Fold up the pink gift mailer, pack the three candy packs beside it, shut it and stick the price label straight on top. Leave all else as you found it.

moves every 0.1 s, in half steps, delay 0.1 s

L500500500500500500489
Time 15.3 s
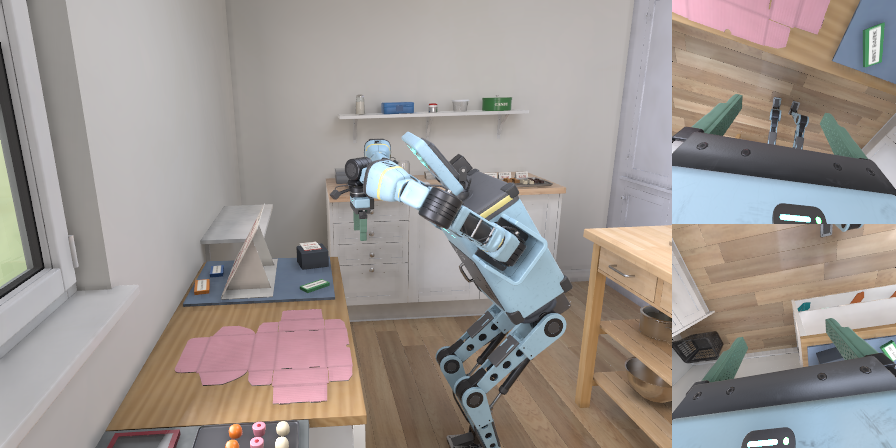C516 R542624809500600500514500401110e546586735 L516621639501600500487500599110e571587589

L485524491500502500500
L463562478500508500479
L449586466500510500500
L445592464500510500490
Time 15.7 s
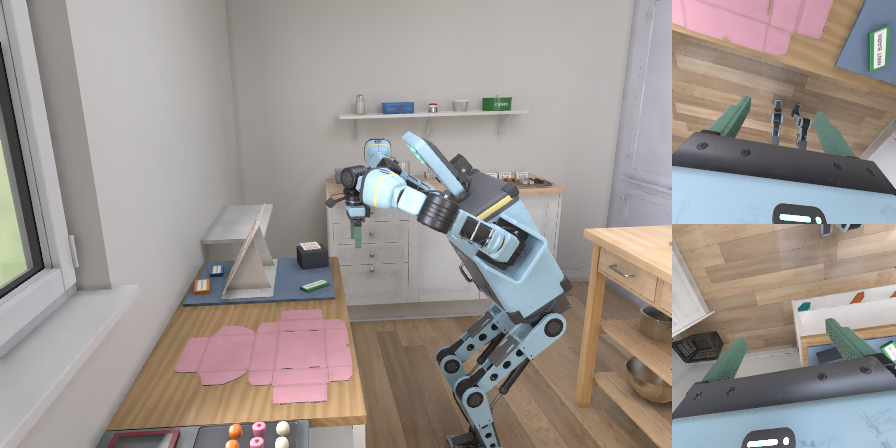C516 R542624809500600500514500401110e546586735 L511630636501600500491500600089e569590588

L446590466500512500500e481546495
L446590466500512500489e482544499
L446588466500510503500e478548502
L446590466500510503490e479546506
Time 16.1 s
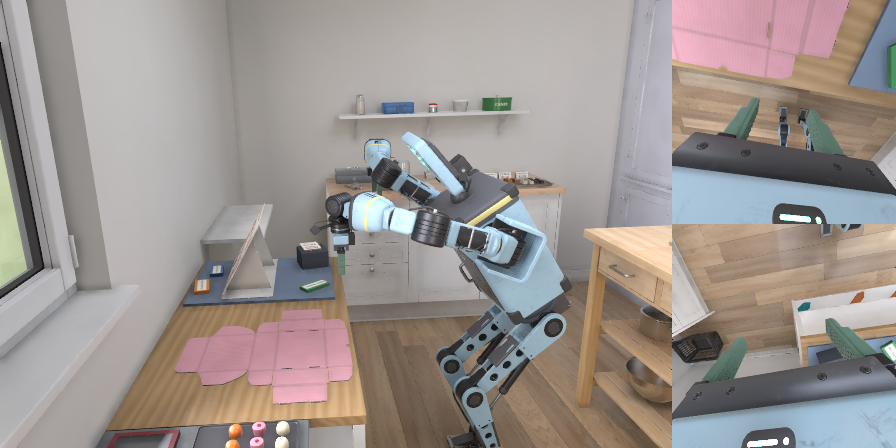C516 R542624809500600500514500401110e546586735 L499650628501600500499500600067e564601587

L449590466500512500500
L447590465500512500489
L447588468500510503500
L446590466500510503500
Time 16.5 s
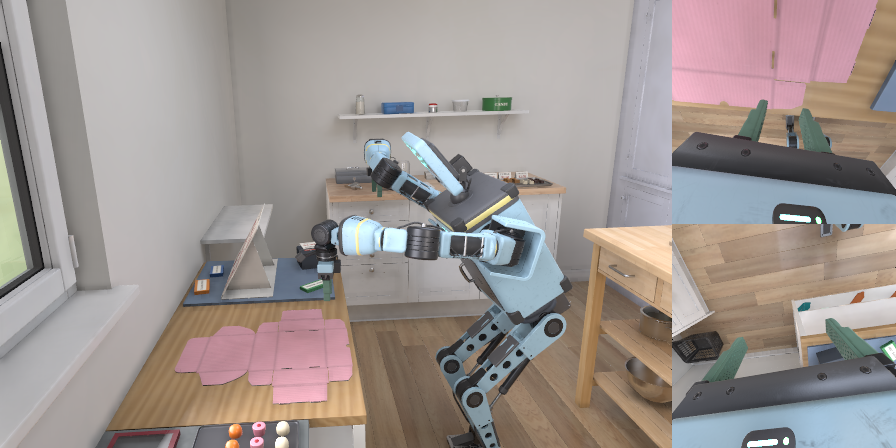C516 R542624809500600500514500401110e546586735 L488670620501600500508500600046e559612590

L460566475500508500500
L483528491
hold
hold
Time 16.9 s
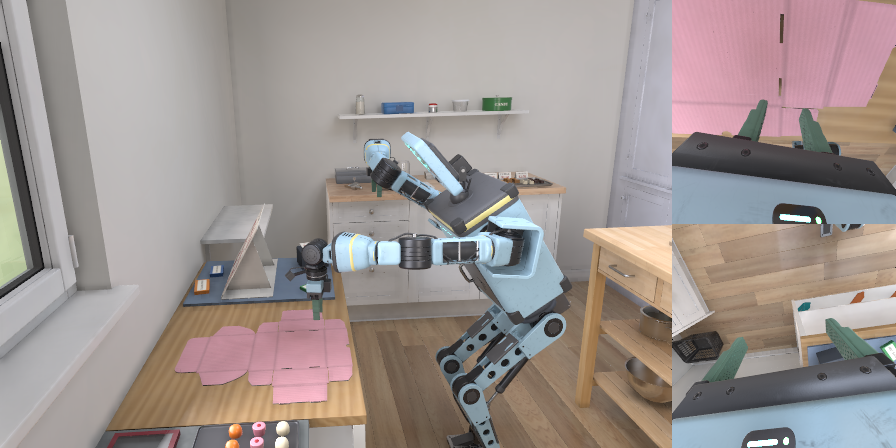C516 R541624809500600500514500401110e546586735 L481682616501600500513500599046e555621595

hold
B502502501
B508506503
B516511507
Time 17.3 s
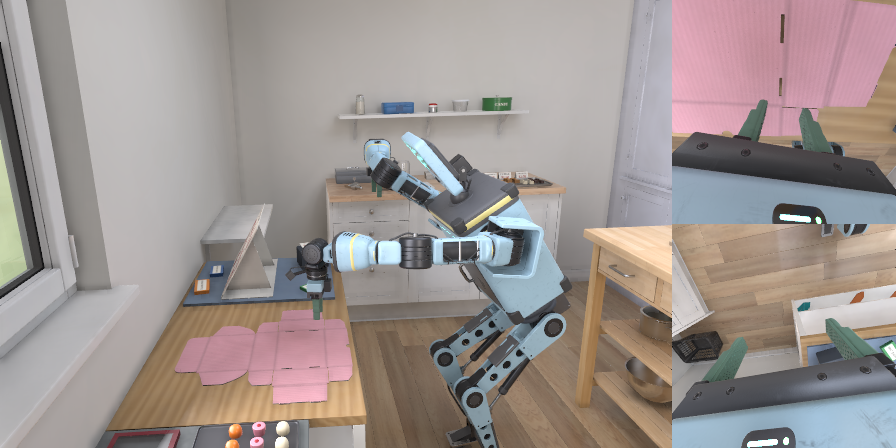C516 R541624809500600500514500401110e546586734 L481681615500600500512500599046e555621595

L498504497500500500500 B524517510
B531523513
B537528516
B542531518
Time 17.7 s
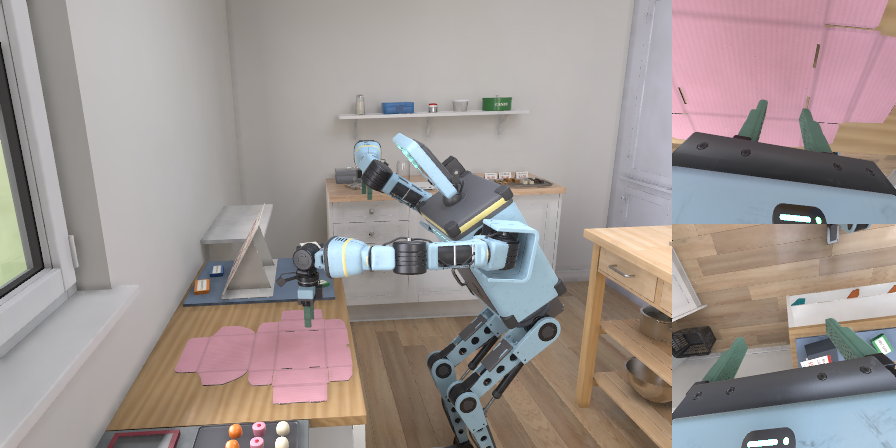C516 R527624796500600500518500402110e536586723 L474681600500600500509500600046e549621584

B545533519
B547535520
B548536520
B548536520
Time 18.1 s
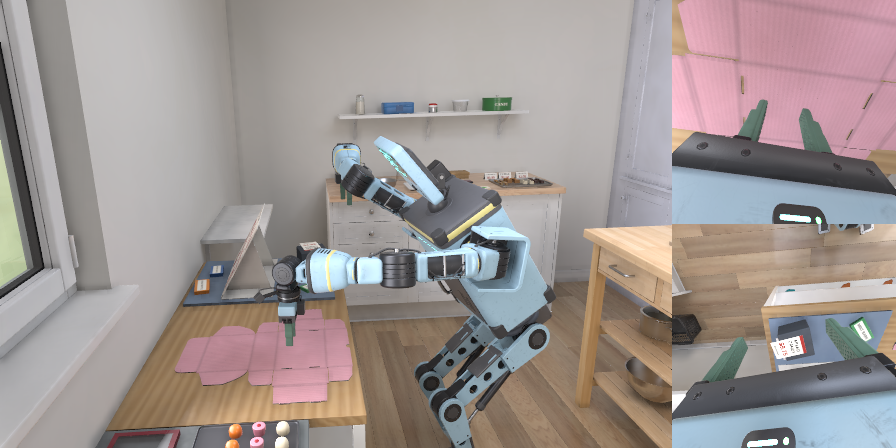C516 R503624770500600500524500403110e517586700 L461681572500600500503500600046e538621561

B546534520
B543532519
B539529517
B533525514
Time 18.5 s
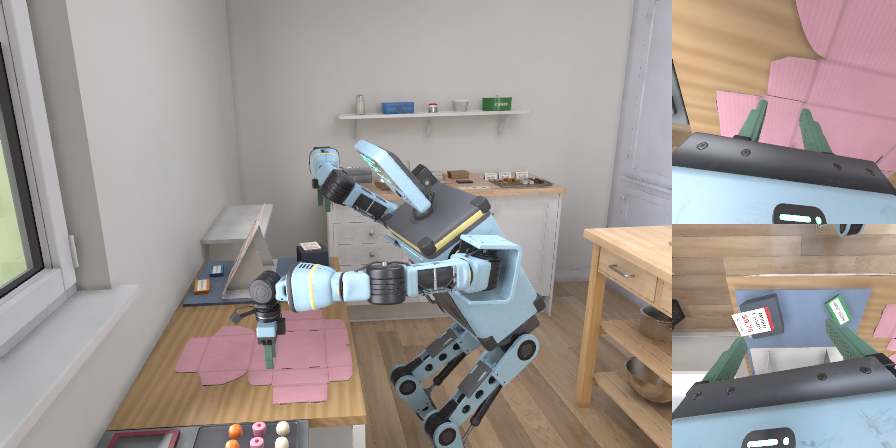C516 R480624744501600500529500404110e499586674 L451682544500600500497500600046e528621537

B527520511
B520515508
B513509506
hold
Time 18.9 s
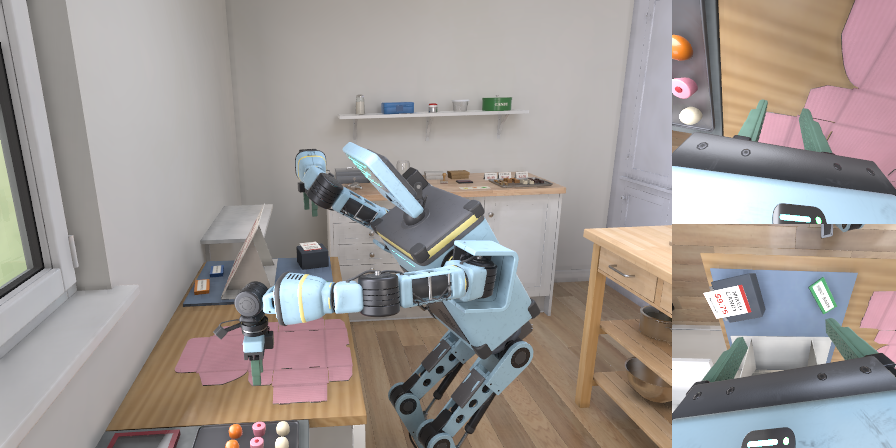C516 R469624729501600501532500405110e488586657 L446682528500600500494500600046e523621522

hold
hold
L500498500
hold
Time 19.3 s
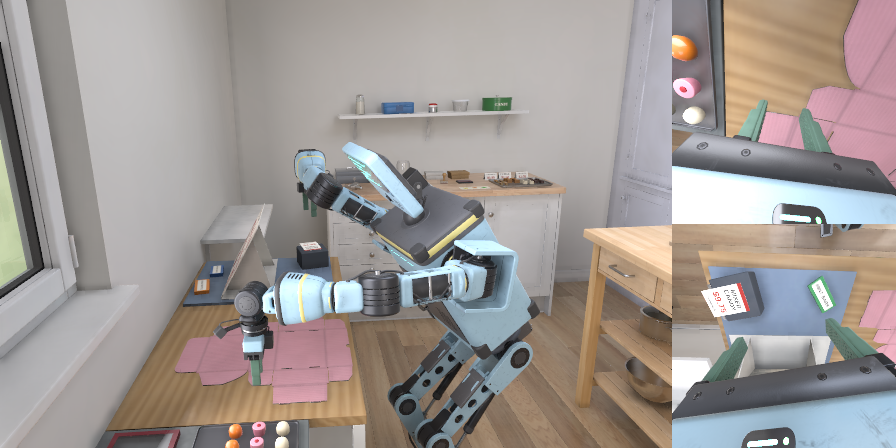C516 R469624729500600500532500405110e487586656 L446681528500600500493500600046e523621521

hold
hold
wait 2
R501500502
R502500506502502499500
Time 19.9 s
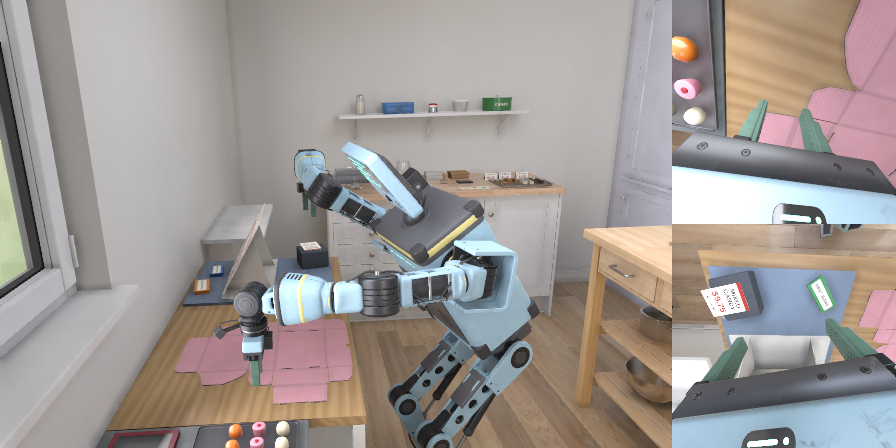C516 R469624728500600500533500405110e487586656 L446681527500600500493500600046e523621521

R503502508503504500500
R504502512504504499500
R507502515506506498500e489512506
R508502519506508498500e486516508
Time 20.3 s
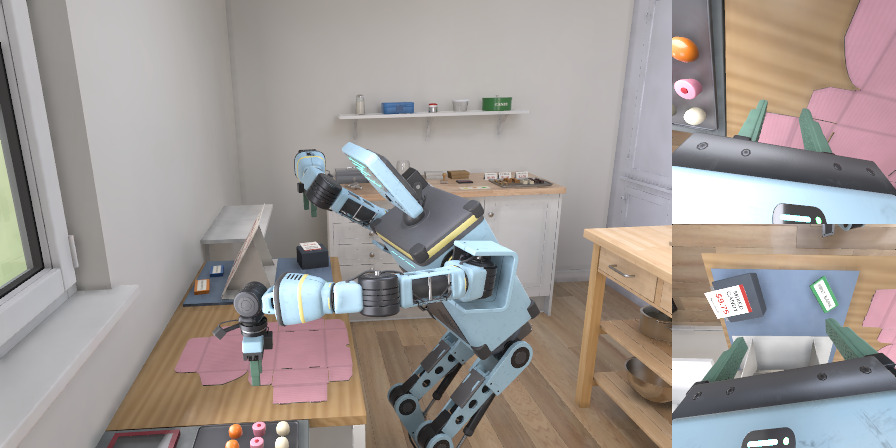C516 R469624730501600502530502405110e487587656 L446681527500600500493500600046e522621521

R509504521506508498500e488516507
R511504524508508497500e486518508
R514500527510510497500e485520509
R516500531512512496500e485522509
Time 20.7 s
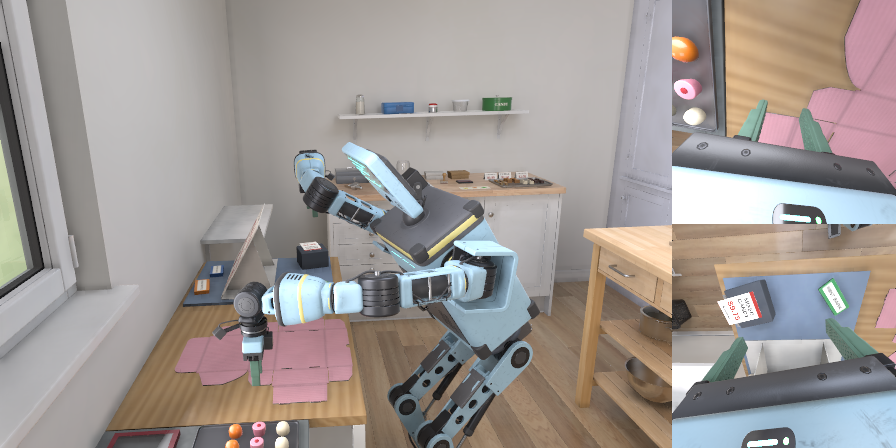C516 R471625735503600507525506403110e484590658 L446681527500600500493500600046e522621521

R519500534513512497500e484522512
R521498534515514496500e481528515
R523496536516514495500e481530515
R524494537518514494500e479536516
